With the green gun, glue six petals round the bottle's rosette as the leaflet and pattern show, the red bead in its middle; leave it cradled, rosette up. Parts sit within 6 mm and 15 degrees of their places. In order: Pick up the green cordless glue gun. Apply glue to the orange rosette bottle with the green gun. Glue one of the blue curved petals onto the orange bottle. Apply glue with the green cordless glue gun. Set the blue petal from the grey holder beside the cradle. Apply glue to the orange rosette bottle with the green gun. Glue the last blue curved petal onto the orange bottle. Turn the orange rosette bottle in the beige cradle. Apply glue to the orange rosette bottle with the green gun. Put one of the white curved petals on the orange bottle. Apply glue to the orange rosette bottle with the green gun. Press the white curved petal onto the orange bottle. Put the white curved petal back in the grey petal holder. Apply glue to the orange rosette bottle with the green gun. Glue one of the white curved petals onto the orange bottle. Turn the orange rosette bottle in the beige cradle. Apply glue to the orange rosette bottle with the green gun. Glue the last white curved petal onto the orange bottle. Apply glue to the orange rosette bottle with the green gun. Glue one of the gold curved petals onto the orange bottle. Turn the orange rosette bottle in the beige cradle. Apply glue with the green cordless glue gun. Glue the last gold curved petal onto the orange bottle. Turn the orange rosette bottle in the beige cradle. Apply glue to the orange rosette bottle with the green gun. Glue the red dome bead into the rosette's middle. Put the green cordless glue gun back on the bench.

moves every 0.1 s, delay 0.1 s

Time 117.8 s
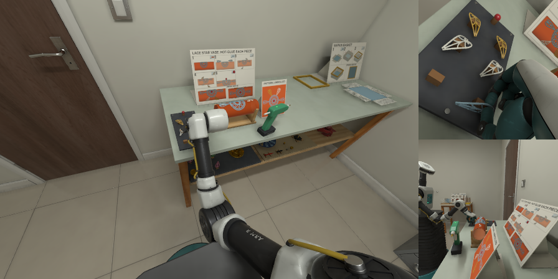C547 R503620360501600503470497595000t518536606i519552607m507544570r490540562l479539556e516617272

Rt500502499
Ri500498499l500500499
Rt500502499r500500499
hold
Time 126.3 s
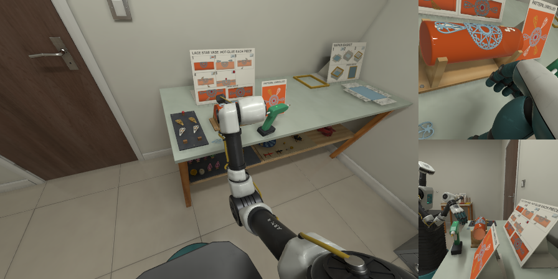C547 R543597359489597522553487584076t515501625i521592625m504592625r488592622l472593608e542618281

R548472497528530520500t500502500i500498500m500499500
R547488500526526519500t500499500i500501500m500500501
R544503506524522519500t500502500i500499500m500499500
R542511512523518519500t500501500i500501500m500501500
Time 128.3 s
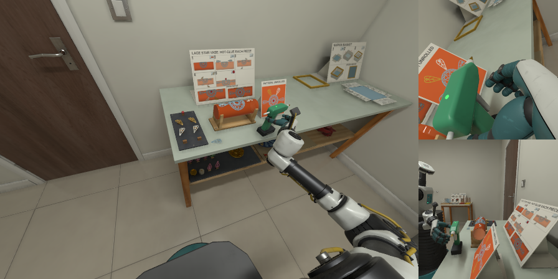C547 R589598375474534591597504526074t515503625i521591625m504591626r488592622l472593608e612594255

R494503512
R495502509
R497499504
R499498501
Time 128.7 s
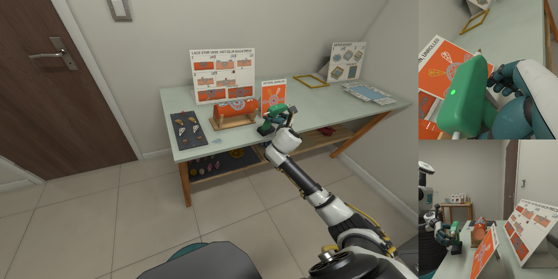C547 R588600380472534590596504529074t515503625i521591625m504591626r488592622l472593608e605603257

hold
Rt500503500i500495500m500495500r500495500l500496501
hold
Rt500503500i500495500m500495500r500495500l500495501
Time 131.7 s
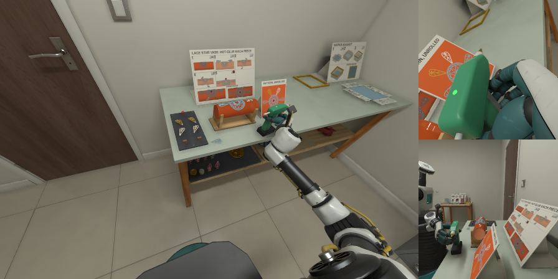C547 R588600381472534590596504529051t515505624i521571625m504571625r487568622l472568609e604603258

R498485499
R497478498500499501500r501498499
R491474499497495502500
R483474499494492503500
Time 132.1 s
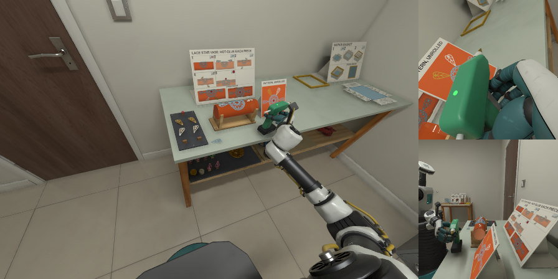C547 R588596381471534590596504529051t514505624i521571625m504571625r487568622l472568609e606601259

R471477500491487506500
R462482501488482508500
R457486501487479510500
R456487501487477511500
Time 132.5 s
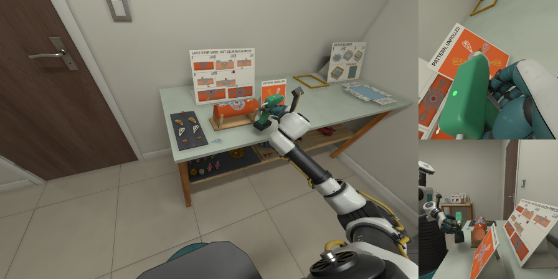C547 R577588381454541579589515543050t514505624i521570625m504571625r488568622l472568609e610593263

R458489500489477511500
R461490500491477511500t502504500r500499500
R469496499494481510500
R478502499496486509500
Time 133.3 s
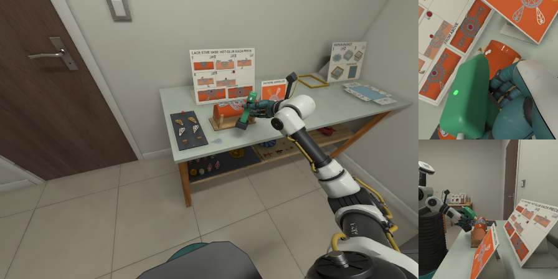C547 R553587380417537542556543571050t515506624i521570625m504571625r487569622l472568609e606591271

R499498499
hold
hold
hold
R500500498
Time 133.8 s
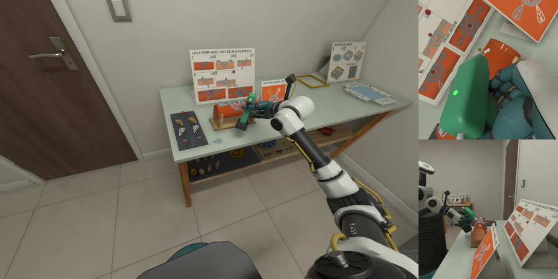C547 R553588380417538542556543571050t515506624i521570625m504571625r487569622l472568609e606592271

R500503499t503503501r500498499
R500507499499501500500
R499509499
R499508499
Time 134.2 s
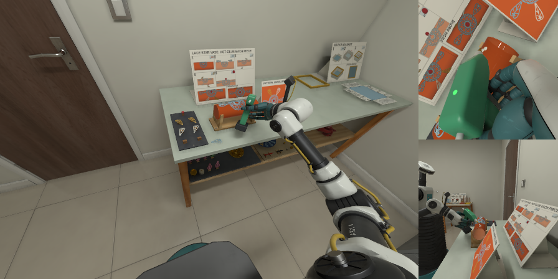C547 R553591380418538542556543571050t516506625i521570625m504571625r487568622l472568609e605593271

R499505499
R500502498
hold
hold
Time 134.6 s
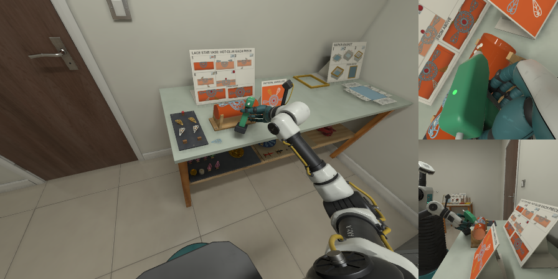C547 R554593380418538542556543570049t516506625i521570625m504571625r487568621l472568609e604595270

hold
Rt501505500i500497500
Rt501510499i500495499m500497499
R498497499t501513499i499493498m500496499r500498499
R497497498r500497499
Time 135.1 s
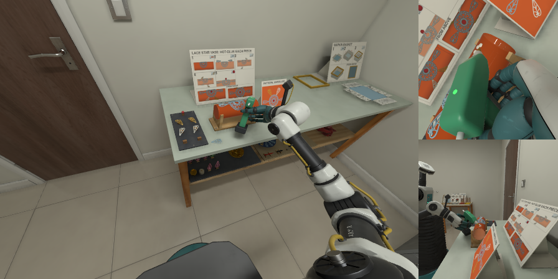C547 R554593380418538542556543570046t516509625i521570625m504570625r487568621l472568609e605595270

R496498498t501513499i500490498m500492499l501495500
R496498498t501513499i500490499m500492499
R495497498t501513499i500490499m500492499l500495500
R495497497r501497500
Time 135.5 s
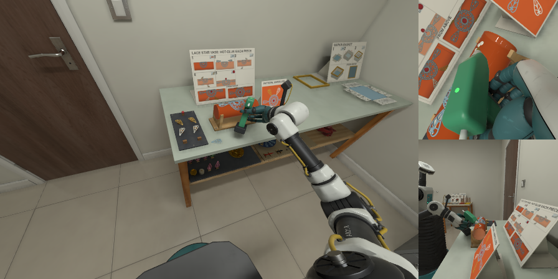C547 R552593380418538542556543570041t515511624i521567625m504568626r487567621l473564609e603596270

R495497497
R496497497
R496497498
R496497498
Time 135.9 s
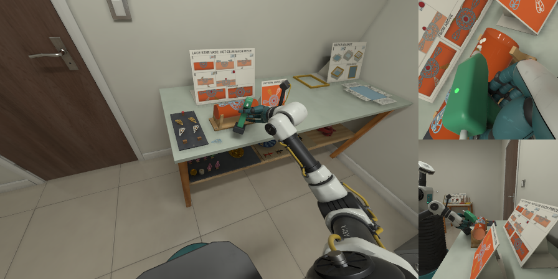C547 R551593380418538542556543570041t515511624i521566626m504567626r487566622l472562609e602598271

R495497497
R495497497
R496498497
R496498498500499500500
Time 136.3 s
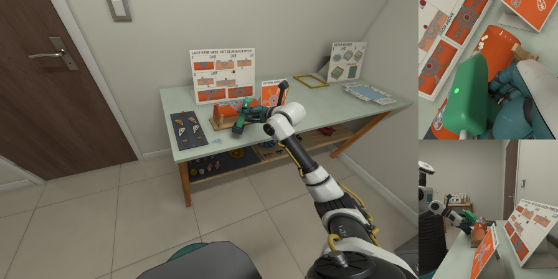C547 R549593379418538542556543570041t515511624i521566626m504567626r487566622l472562609e600599271

R496498497
R496497497
R496497497
R496497498
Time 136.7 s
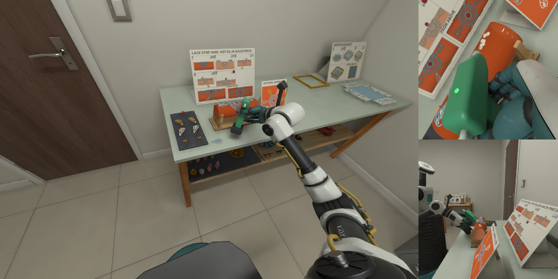C547 R548593379417538542556543571041t515511624i521566626m504567626r487566622l472562609e600600271

hold
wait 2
Rt502511499i500494498m500495498
R499496498t501504500i500498500m500498500r500499500
R499492497t500499500i500501500m500501500r500501500l500501500
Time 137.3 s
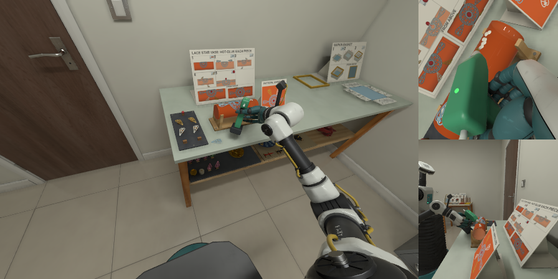C547 R547593378417538542556543571041t515510624i521566626m504567626r487566622l472562609e599601271

R499488496500501500500t500497500i500503500m500503500r500504500l500504500
R504487496501504498500t500496500i500504500m500505500r500505500l500506500
R510488496501508496500m500503499
R520493498502513493500t501499500
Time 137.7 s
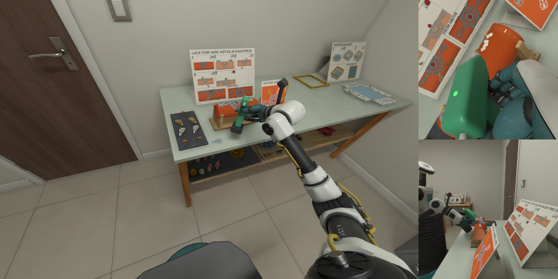C547 R548590378419538544557543570051t514506624i521571626m504572627r487571622l472566609e600600272

R529498501503518491500i500500499
R534502502505521490500r501500499
R537504503506523490500t502500500r501499499
R537505503507523491500t501508500l500512500
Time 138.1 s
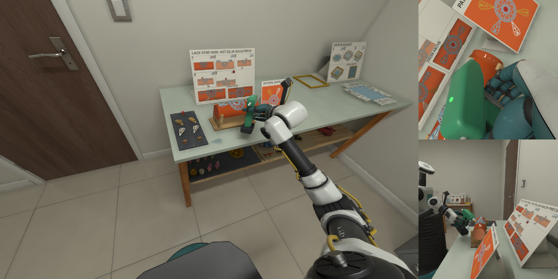C547 R561590379438545565578530554054t514504624i521573625m503574626r487573622l472568609e598603269

R537506503507524491500r500499500
R537506503508524491500t501503500r500501500l501509500
R536506503509523490500t500504500i500498500m501497499r500499500l501492500
R531508503508520491500t500503500m501498499r500499500
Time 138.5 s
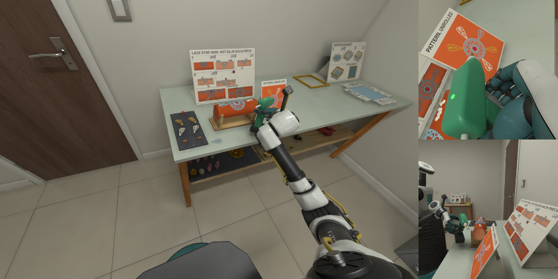C547 R575593381464544582593518532051t515508624i521573625m503574626r487574622l472579609e593609268

R526511502507517493500t500503500r500499500
R516513501504511495500i500499500
R508513499502506497500t501502501
R502510499501502499500
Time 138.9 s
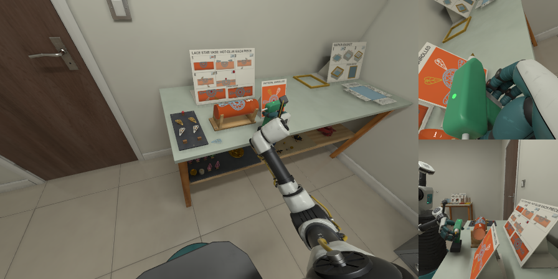C547 R587598383489539592599505510050t514508624i521573626m504574625r487574622l473569609e586615266

R500507499t500501500
Ri499500500m499500500
Rt499498499i500501500m500501500r500502500l500501500
R499498498t499495499i500504500m500504500r500504500l500504500
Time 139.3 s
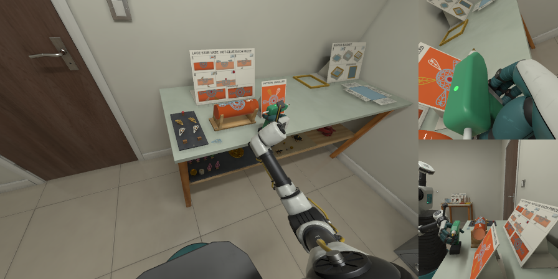C547 R587601383489538592599505509049t515509624i521572626m504574625r487574622l473569609e585615266

Rt500494500i501506500m500506500r500506500l500506500
Rt501487500i500518500m500516500r500516500l499523498
Rt501488500m500514500r500515500l500520498
Rt501490500l500514498
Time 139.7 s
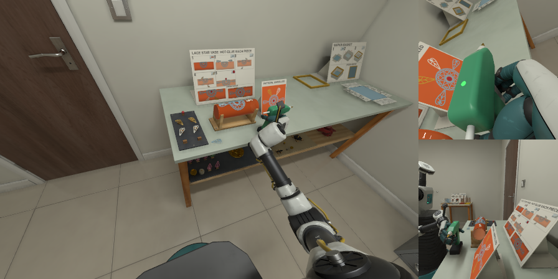C547 R587601382489538592599505509065t514501624i521581626m504582625r487582622l472579610e585615265

hold
Rt501500500
R500497497t501503500
R500497493t501504500
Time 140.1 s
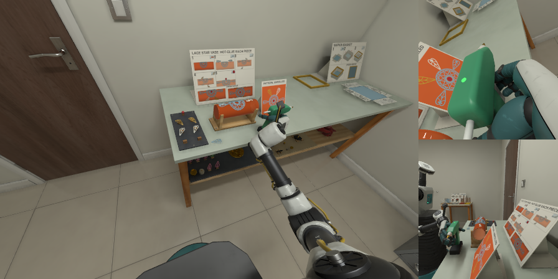C547 R587601382489538592599505509085t515492624i521592626m504591625r487592622l472593608e586615265

R501495488t501503500
R502492481t501503500
R503488476t500503500
R502487477t499505500
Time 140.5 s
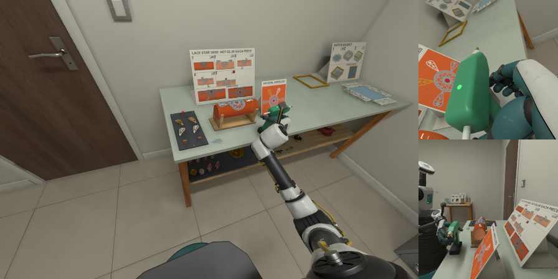C547 R588600378490538592599505509080t516496624i521592626m504591625r487592622l472593608e590614262

R501487483t499505500
R500491491
hold
R499498499
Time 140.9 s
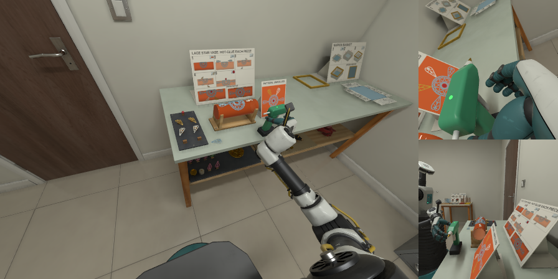C547 R589596372489538592599505509075t515502624i521592626m504591625r487592622l472593608e599608259

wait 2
Rm500499500
Rt500497500i499504500m500488498r500493499l500499501
Rt500492500i496509499m500468483r501468490l502481503
Rt500488499i495512498m501456461r502451467l506454491
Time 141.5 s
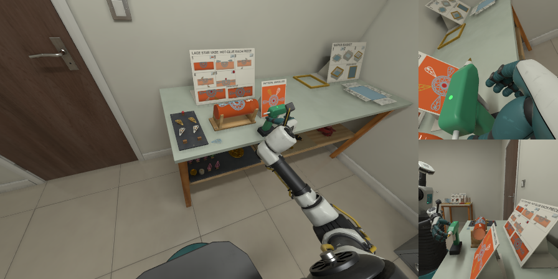C547 R589596372489538592599505509074t515502624i521593626m504588625r487591622l472593608e599608259

Rt500489499i495509498m502468455r503459450l507448465
Ri498505499l504468451
Rm501497487r501496480
Rm500499496l499504485
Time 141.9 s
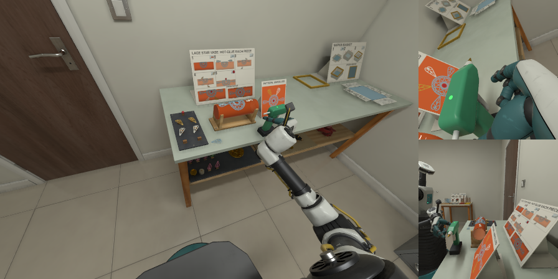C547 R589596372489538592599505509072t515488623i515605624m506544579r490540574l479536577e599608259

Rr500500498l500502495
R496496498498500499500t500511502i499489502r500501496l500501496
R492494496494500498500
R482490492488497496500t500513501i500486499
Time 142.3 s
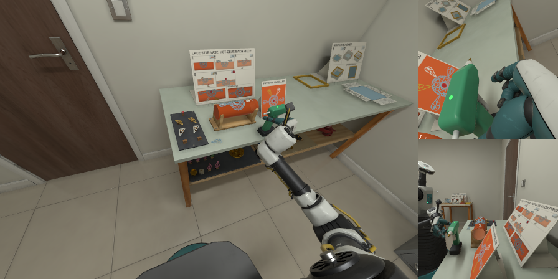C547 R588596372490539592599505509068t515490624i515603624m506543575r490540568l479539561e598609259

R471487486479493493500t500509497i500489493
R460484481474486489500t500509492i500488487
R453483480472479485500t500510486i501489484
R451485481475473481500t501510485i502490489
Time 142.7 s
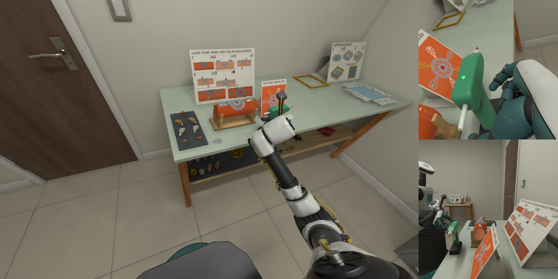C547 R578592366486561578598499518043t515506622i515584619m506543575r490540566l479539560e587614267

R449487483479467478500t501512489i501497495
R451494487483462475500t500505494i500497499
R454502491485459474500t500502498i500497500
R453513497485456475500t500501499i500498499m500500499
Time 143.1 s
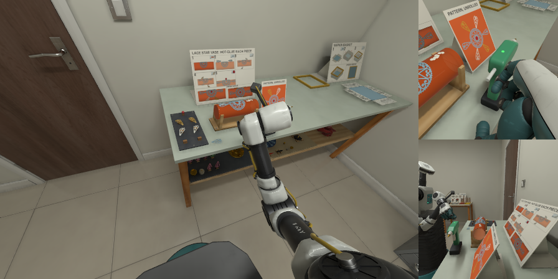C547 R559589359481586548579485559026t516519607i516576608m506543575r490540566l479539560e565617278

R452524502484455478500t501510498i501491497m500500497r500500498l500500498
R450535504483454481500t500503499i500496499m500500499r500500499l501500500
R452543502485454484500t501508498i502491497m500500498r500500498l501500498
R456546501488459488500t500497501i499504502m500500502r500500501l500500501
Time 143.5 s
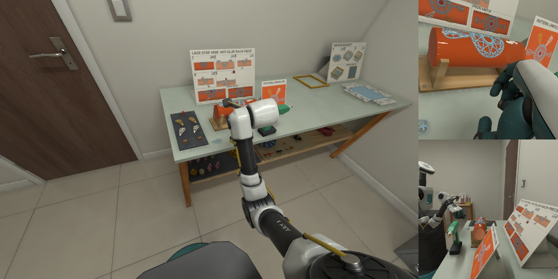C547 R540599359489598518525486596016t516525605i517568606m506543573r490540565l479539558e549619280

R464542502493468491500
R474532502498480495500
R484521502500490498500r500500501
R493511501501496499500
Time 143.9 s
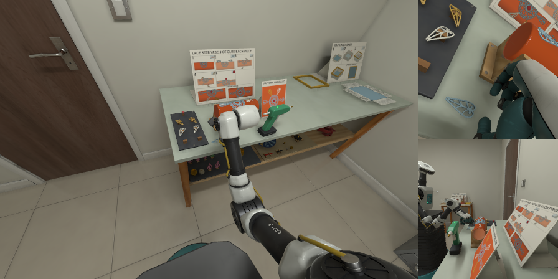C547 R526616359499600503479497598020t516522606i517572608m506543575r490540566l478539559e541621277

hold
hold
hold
R500502499
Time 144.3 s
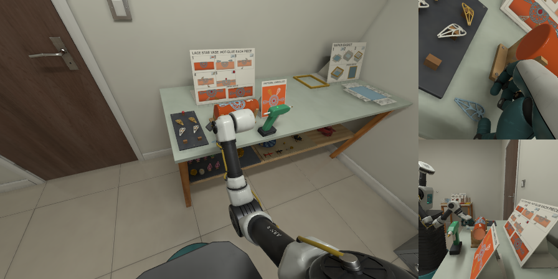C547 R524619360500600503475497597021t517522606i517572608m506543575r490540566l478539559e540621275

R500506499i500499500
R500511499t501504499i501495498m500500499r500500499l501500499
R499513499500500501500t500501500i500499500r500501500l501500500
R499512499t501506499i501495498m500500498r500500499l500500499
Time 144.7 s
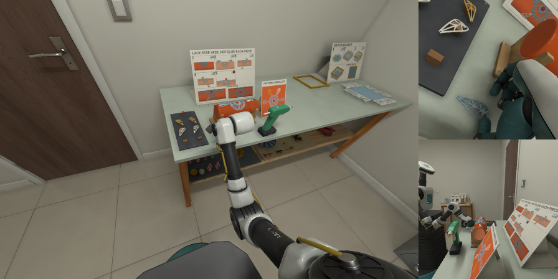C547 R524622360499600503475497597018t517523606i517570607m506543574r490540566l479539559e541622274

R500508499t500499501i500501501m500500501r500500501l500500501
R500503499t500503499i501496499m500500499r500500499l500500499
Rt500498501i500502501m500500501r500500501l500500501
hold
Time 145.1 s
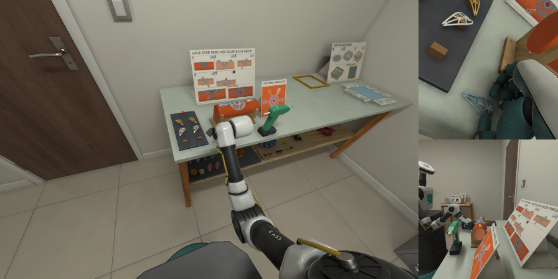C547 R524626360499600503475497597015t517526606i518568607m506543573r490540566l479539559e542624272

hold
Rt500497501
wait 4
Rt500498501
hold
R499500499t500503501i500495500
Rt500504500
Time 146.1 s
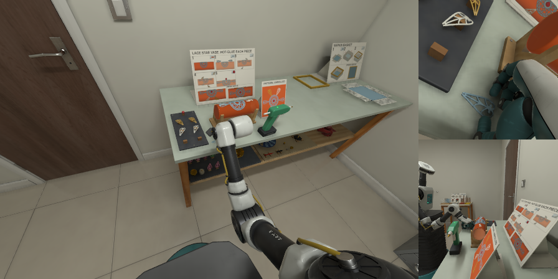C547 R524626360499600503475497597018t517524606i517570607m506543574r490540566l478539560e542624272

R499499499i500495500
Rt501503500i501495500
Rt501502500i501495500
R500499499t500500501i500499500
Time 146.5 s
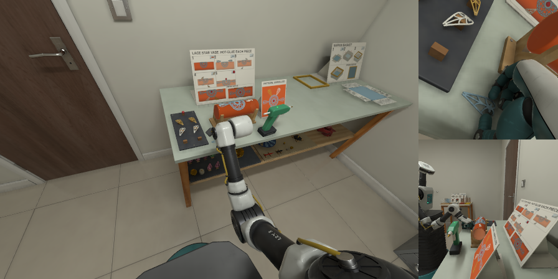C547 R524626360499600503475497597012t517527606i518565608m506543574r490540566l478539560e542624272

Rt500501499i500498498m500500499r500500499l500500499
Rm500500497r500500497l501500497
Rt500503499i500496498
Rm500500497r500500497
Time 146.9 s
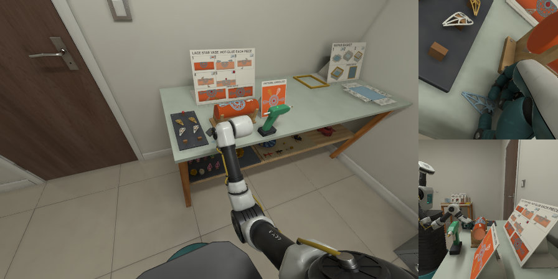C547 R524626360499600503475497597011t517527606i518564607m506543572r490540565l479539558e542624272

Ri501495499m500500497r500500497l500500498
hold
Rt500502499m500500497r500500497l500500498
hold
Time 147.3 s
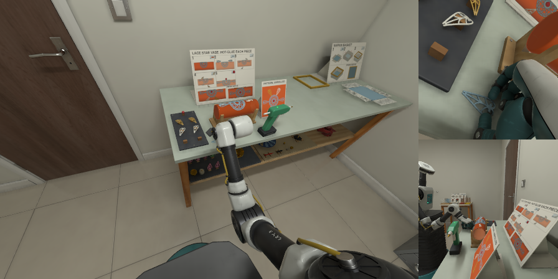C547 R524626360499600503475497597011t518528606i518564608m506543569r490540561l479539556e542624272

R499497499
R499493499m500501499r499501499l500501499
R504485500500501499500
R513474502499501497500
R525464506497501496500
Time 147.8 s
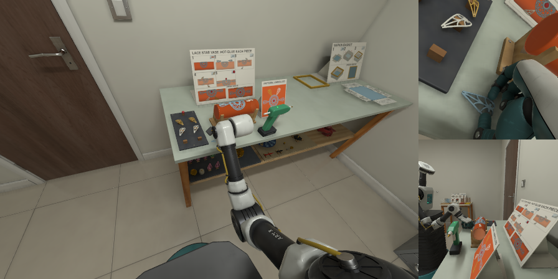C547 R525624360499600503476497597011t518528607i518564608m506544566r490540559l478540554e542623273

R538456513496501495500
R544452523496501495500
R544451534497500496500
R539451542497498498500
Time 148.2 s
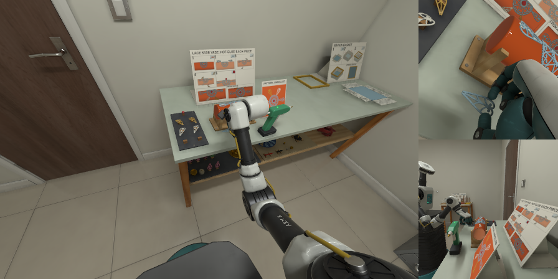C547 R538608365505600498477503597011t518528607i518564608m506544566r490541559l478540554e553613286

R535454548497497501500
R531461550497496503500
R530472550500496505500
R528484548503497506500
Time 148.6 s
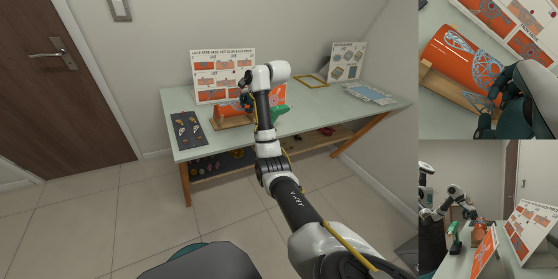C547 R553591383505600493474508596011t518528607i518564608m506544566r490541559l478540554e559592303

R526497543506498507500
R521507536506498506500
R512511522505499503500
R504510510504500501500
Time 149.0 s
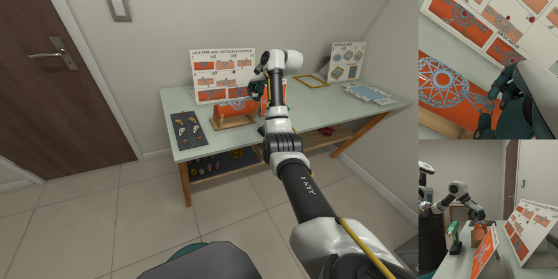C547 R564589401496600497469502595011t518528607i518564608m506544566r490541559l478540554e562575310

hold
R499501499501500500500t499501499i501496498r500501500
Rm500500501
R499499499r500501501l501500501
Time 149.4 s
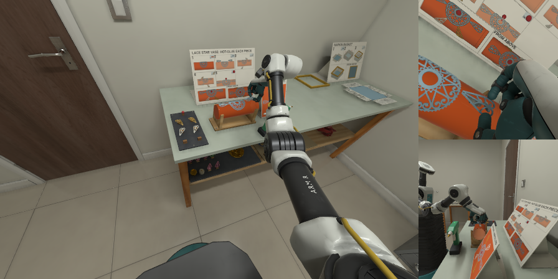C547 R565592404495600500469499595011t518528607i518564608m506544566r490541559l478540554e562575310

Rt499501499i500496498
hold
hold
R500501499499500500500
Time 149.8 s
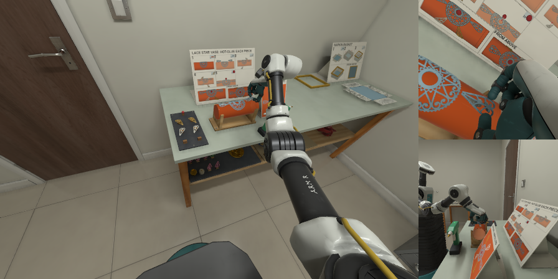C547 R565592404495600500469499595011t517528607i518564608m506544567r490542560l479540555e562575310

R500505499498501501500
R500506499
R499505499499501501500
hold
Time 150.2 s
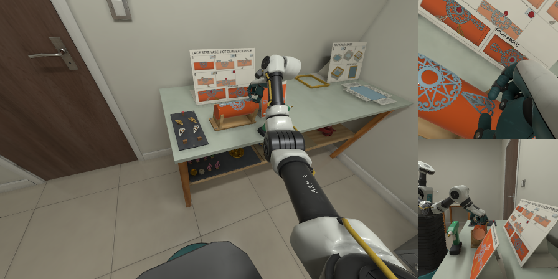C547 R565594404494600498470500595011t517528607i518564608m506544567r490542560l479541555e562575310

hold
hold
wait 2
R500499498
hold
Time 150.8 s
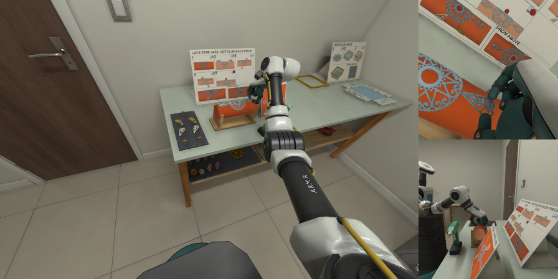C547 R565595404493600497470501596011t517528607i518564608m506544567r490542560l479541555e562575310

R500500498
hold
R499500498
R499500498
